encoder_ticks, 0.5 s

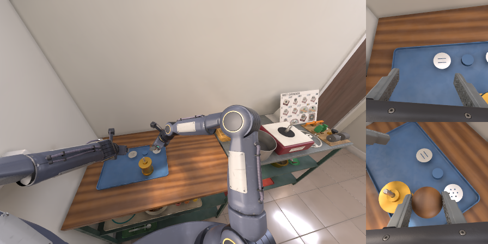R joints -11 44 12 91 -3 23 137, 558 52 178, 31 54 -79, 87 -49 0, 46. L joints 12 25 18 112 -91 30 -116, 555 247 193, 63 12 -76, -6 -98 -21, 88. Torso joints 510. Base. Camera 57 -17 754, 75 -16 -64, -21 -98 0
1925,2552,2189,3088,2012,2313,3603,46,2189,2328,2248,3327,1013,2388,732,88,510,0,0,2048

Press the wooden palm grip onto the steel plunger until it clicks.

1928,2538,2210,3081,1982,2339,3637,34,2189,2329,2248,3327,1009,2387,735,88,511,0,0,2048
